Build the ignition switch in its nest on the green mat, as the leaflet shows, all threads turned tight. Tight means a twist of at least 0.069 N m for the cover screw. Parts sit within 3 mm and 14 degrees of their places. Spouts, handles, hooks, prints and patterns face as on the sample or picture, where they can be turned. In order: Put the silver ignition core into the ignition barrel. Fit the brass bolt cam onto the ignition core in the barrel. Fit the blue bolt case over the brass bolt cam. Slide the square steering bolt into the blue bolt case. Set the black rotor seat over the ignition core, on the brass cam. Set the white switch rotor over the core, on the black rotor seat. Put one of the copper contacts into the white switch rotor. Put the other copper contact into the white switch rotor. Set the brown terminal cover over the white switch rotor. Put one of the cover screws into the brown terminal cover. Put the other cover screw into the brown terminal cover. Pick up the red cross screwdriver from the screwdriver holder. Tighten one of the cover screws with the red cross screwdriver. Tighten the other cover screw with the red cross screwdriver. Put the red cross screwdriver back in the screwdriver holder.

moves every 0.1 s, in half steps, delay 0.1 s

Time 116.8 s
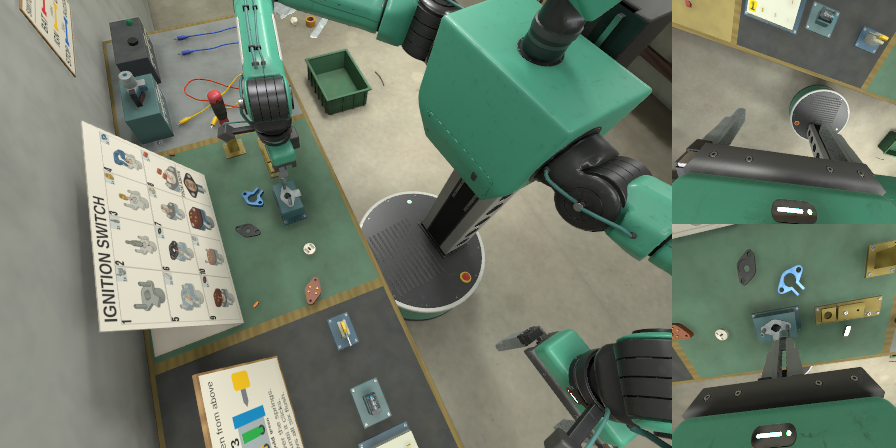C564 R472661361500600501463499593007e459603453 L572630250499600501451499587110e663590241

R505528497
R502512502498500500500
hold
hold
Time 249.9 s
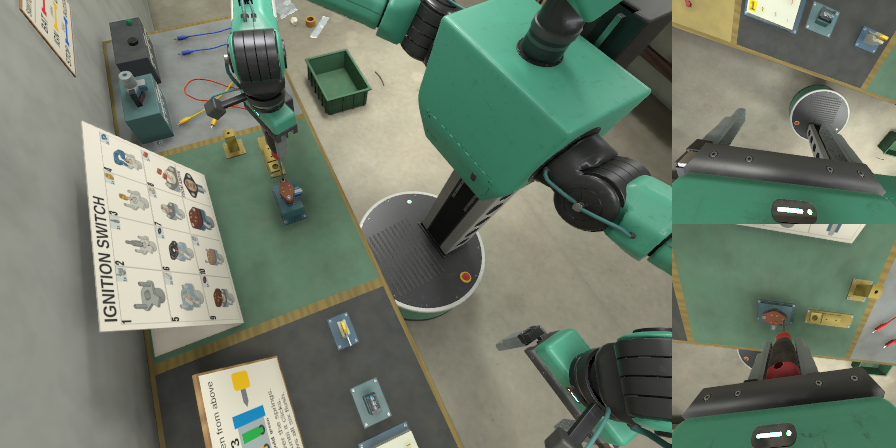C564 R470641364500600501446500584032e461594456 L572630250499600501451499587110e663591241

R502500502500622500500e505480503
R500500502500622500500
R502500502500624500500
R502500502500622500500e506480501
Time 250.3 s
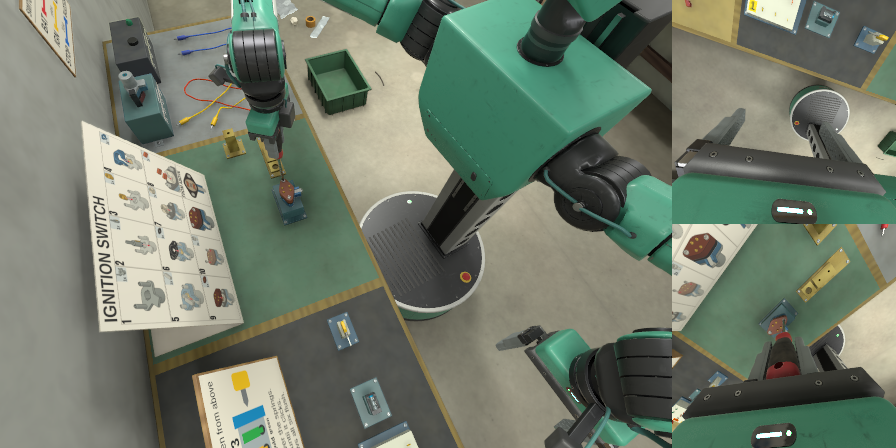C564 R470641364501600501532499595032e462590456 L572630250499600501451499587110e663590241

R501500504500622500500
R501498504500614500500
R502492502500572500500
R500484502500520500500e505488497
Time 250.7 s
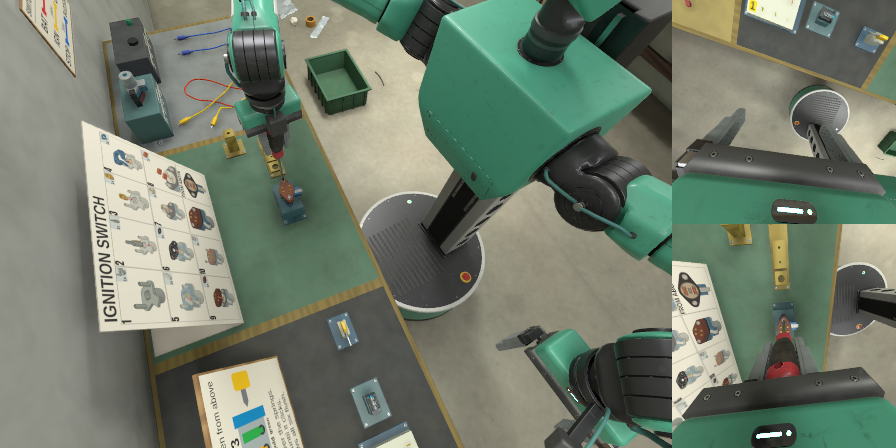C564 R471640364501600500593499537032e464585456 L572630250499600501451499587110e663591241

R500484502500456500500e500498498
R502492502500406500500e494514499
R501498504500380500500e490524498
R500498502498378500500
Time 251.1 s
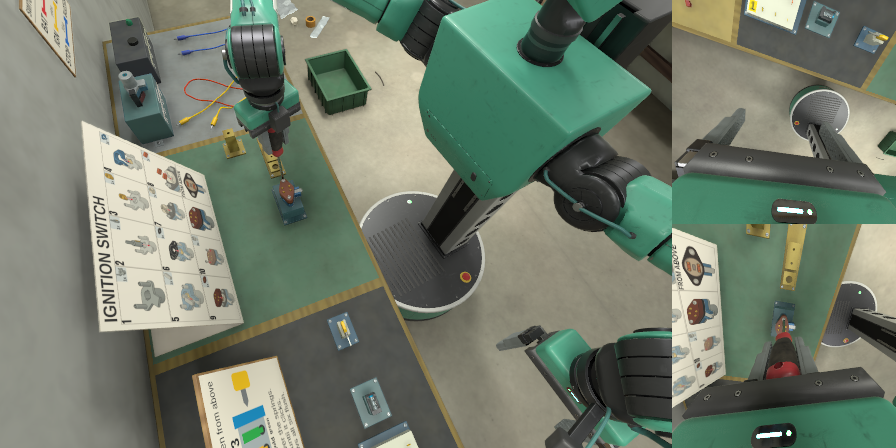C564 R471639364501600501569499573032e464586456 L572630250499600501451499587110e663591241

R502498502498378500500
R502498502500378500500e493520494
R502496502500378500500
R502496502500376500500
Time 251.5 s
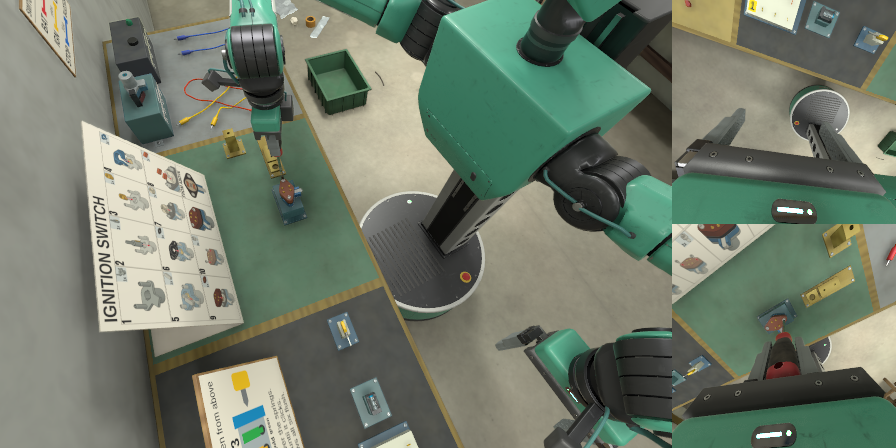C564 R470639364501600501486500599032e462591456 L572630250499600501451499587110e663591241

R502498502500378500500e493520493
R502498502500378500500
R502498502500380500500e495516495
R502498502500378500500
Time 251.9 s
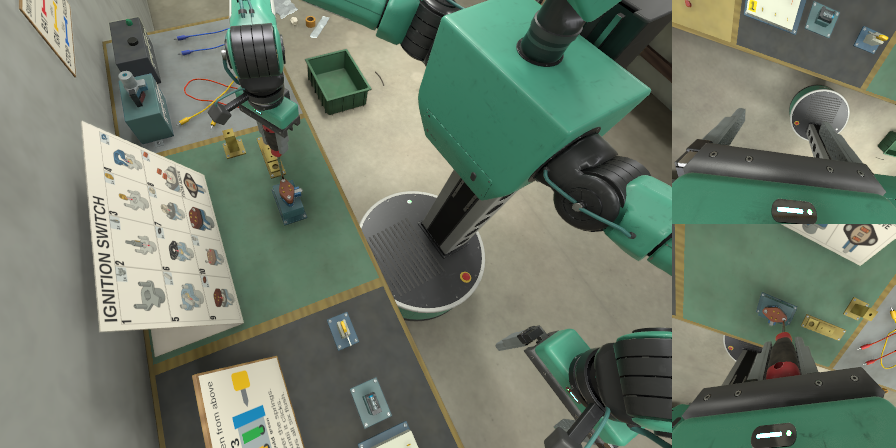C564 R470639364501600501414500551032e461595455 L572630250499600501451499587110e663591241

R502498502498376500500
R502498502498378500500e495520495
R502498502500378500500
R502496502500378502500e496512497
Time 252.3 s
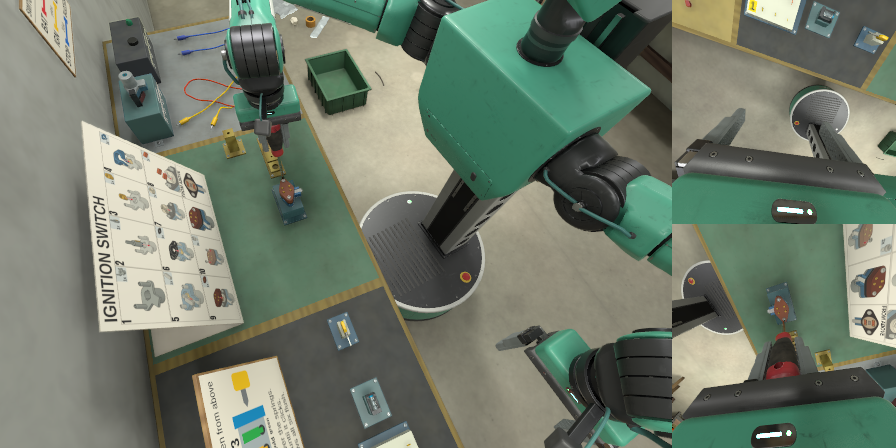C564 R470639364501600501411501454032e459600454 L572630250499600501451499587110e663591241

R502498502500376500500
R502498502500378500500
R502498502498378500500e497516495
R502500502498380500500
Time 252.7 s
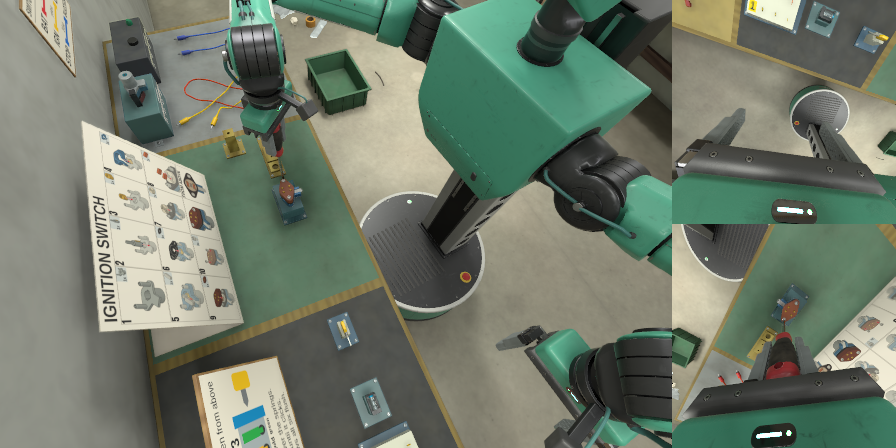C564 R471639364501600501482501402032e459604453 L572630250499600501451499587110e663591241

R502506502498380500500
R502512502500386500500e496520497
R500510502500428500500
R502502502500472500500
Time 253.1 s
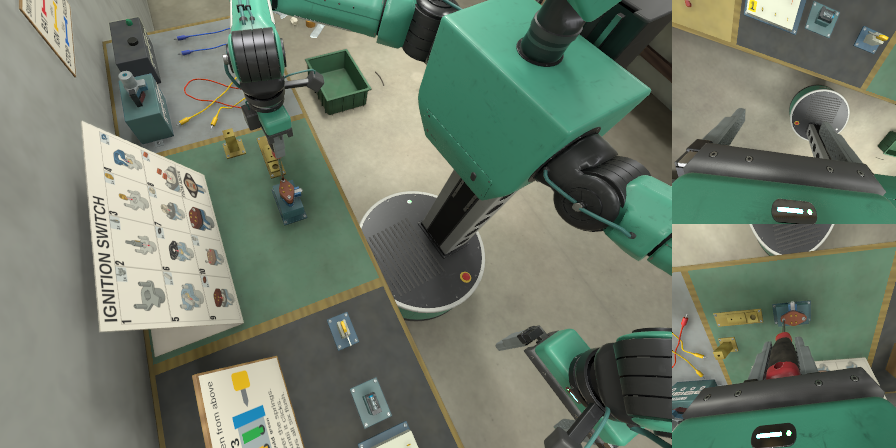C564 R470641364501600501550500414032e458607453 L571630250499600501451499587110e663591241

hold
hold
R502500502500546500500
R502500502500592500500
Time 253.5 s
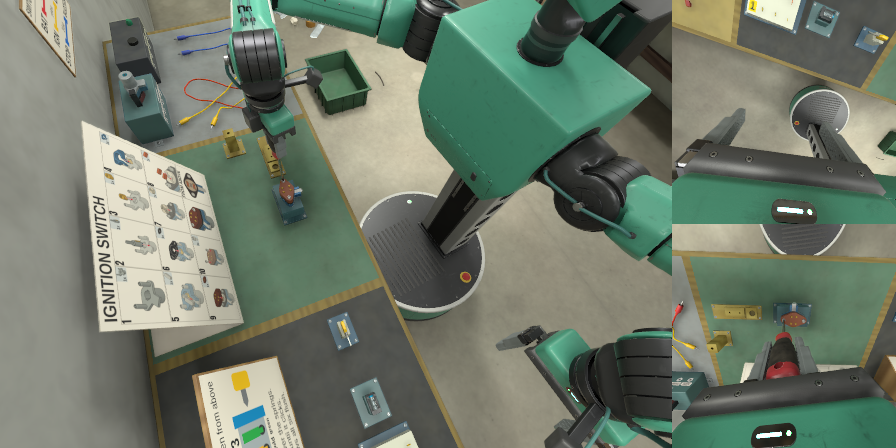C564 R470641364500600501552500414032e458607453 L572630250499600501451499587110e663591241

R502500502500610500500e501490504
R502500502500614500500
R502500502500612500500e503482505
R502500502500612500500
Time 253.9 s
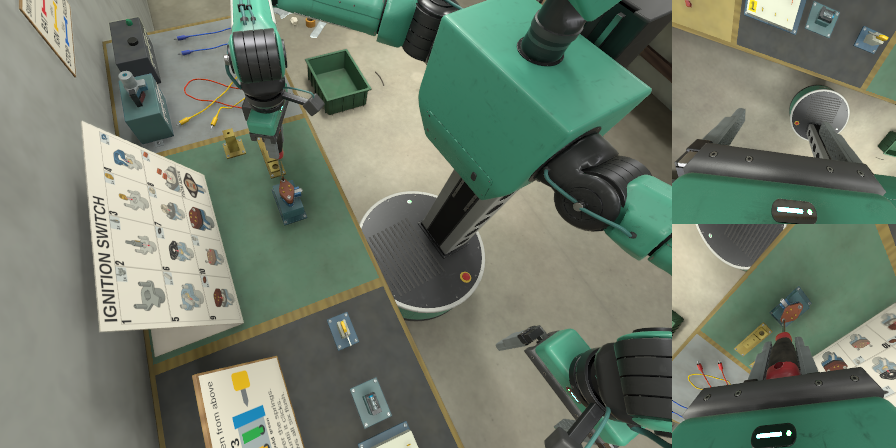C564 R470641364500600501464501407032e459604454 L572630250499600501451499587110e663591241

R502500502500612500500
R502500502500612498500e502490502
R502500502500614498500
R502500502500612500500e504484503
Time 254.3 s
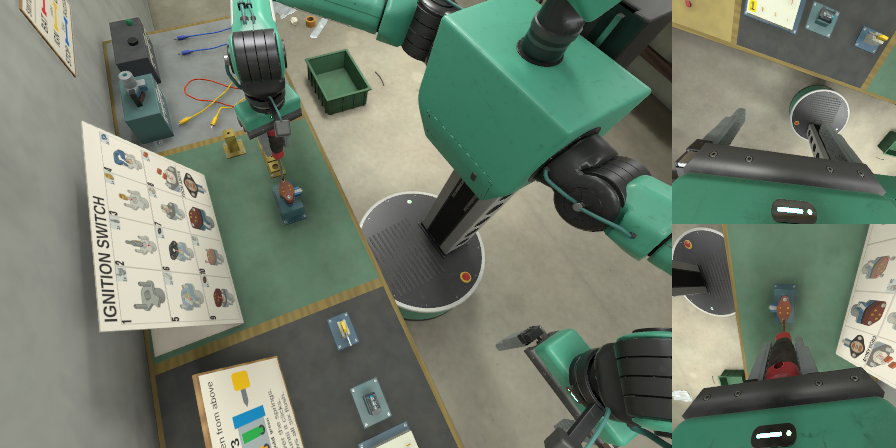C564 R470641364500600501411501454032e459602454 L572630250499600501451499587110e663590241

R502500502500614500500
R502500502500614500500e504484503
R502500502500612500500
R502500502500614500500e504484503
